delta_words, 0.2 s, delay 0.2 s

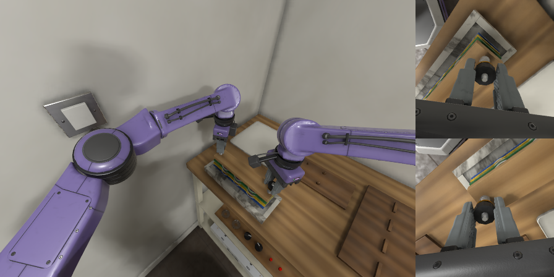R 203 446 263, 0 100 0, -30 0 95, 28. L 54 444 431, 0 100 0, 29 0 96, 28. Base. Head -3 43. Camera 1447, 0 68 73, 100 0 0

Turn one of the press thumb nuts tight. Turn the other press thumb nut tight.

R right 1 away 1 ccw 47 open 15 L up 1 away 1 ccw 47 open 15 B500500500
